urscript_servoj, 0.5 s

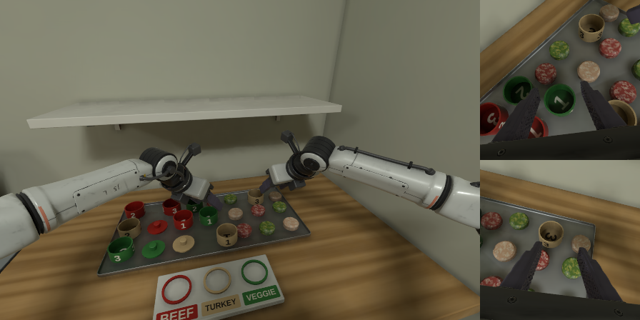R joints 85 48 -81 88 60 -60 -141, 692 -267 109, 69 7 -72, 10 -99 0, 60. L joints 91 6 -94 52 -91 50 7, 701 -57 77, 47 -41 -79, -66 -75 0, 69. Torso joints 343. Base. Camera 160 -22 466, 88 -22 -41, -24 -97 0
servoj([1.4779, 0.8406, -1.4056, 1.5339, 1.0498, -1.0408, -2.4559]) # right
rq_move(135) # right
servoj([1.5869, 0.0994, -1.6321, 0.9130, -1.5968, 0.8699, 0.1263]) # left
rq_move(117) # left
set_torso([0.343])
set_base([0.000, 0.000, 0.0000])

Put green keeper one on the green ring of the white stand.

servoj([1.4127, 0.7463, -1.4457, 1.2242, 0.9836, -0.7853, -2.5110]) # right
servoj([1.5820, 0.0931, -1.6385, 0.8964, -1.6043, 0.8652, 0.1337]) # left
